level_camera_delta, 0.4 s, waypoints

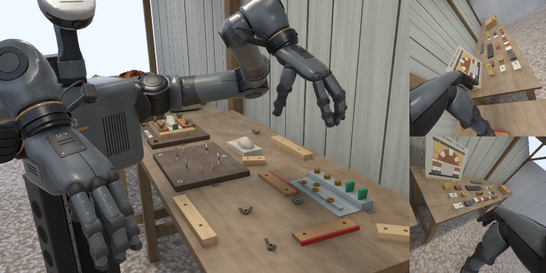R -151 252 397, 0 100 0, 73 0 -68, 96, tips 17 -13 122, 29 106 123, 6 107 125, -18 107 121. L 184 197 678, 0 100 0, -73 0 68, 96, tips 17 13 122, 29 -106 123, 6 -107 125, -18 -107 121. Base. Camera 542, -2 32 95, 100 6 0

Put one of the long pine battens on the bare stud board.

R500500501500500500500 L500500502500500500500 B512501645
